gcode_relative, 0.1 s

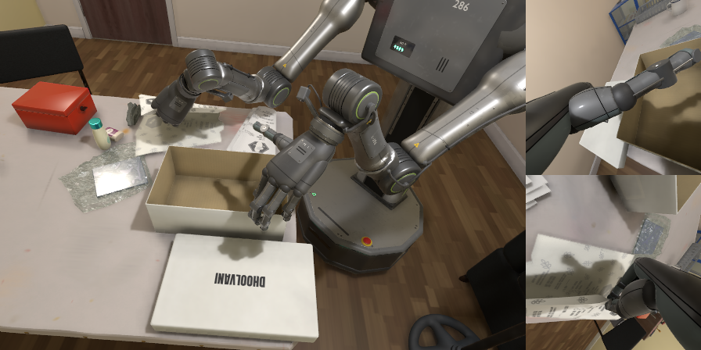R 705 -406 816, -21 -85 -49, 76 16 -62, 0, tips 18 48 149, 20 64 150, 8 54 74, -12 51 66, -26 50 60. L 703 82 877, 0 0 -100, -100 0 0, 82, tips 146 -24 50, 25 -124 148, 5 -124 149, -15 -125 145, -32 -83 130. Camera 997 336 1367, -46 -49 -74, -78 62 7

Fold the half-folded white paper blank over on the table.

T1 G91 G1 X-0.9 Y-0.3 Z11.1 A2.5 B-1.1 C-0.2 S0.0
T2 G91 G1 X0.0 Y0.0 Z0.0 A0.0 B0.0 C0.0 S82.6
